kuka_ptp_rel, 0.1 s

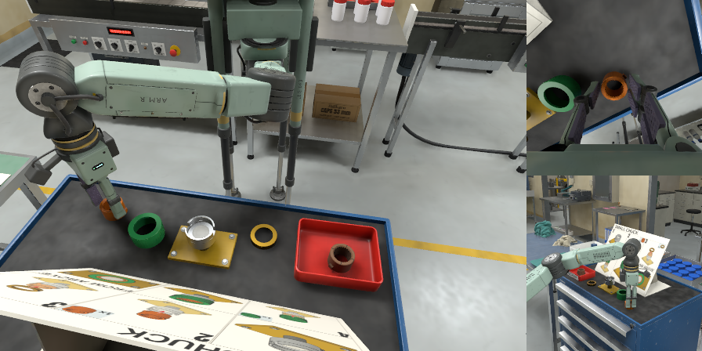R joints -3 110 79 70 75 107 -24, 707 -332 35, 0 0 -100, -73 -68 0, 47. Torso joints 584. Base. Camera 1113 -79 504, -70 7 -71, 8 100 2

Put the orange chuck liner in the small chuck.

GRIP(32.9)
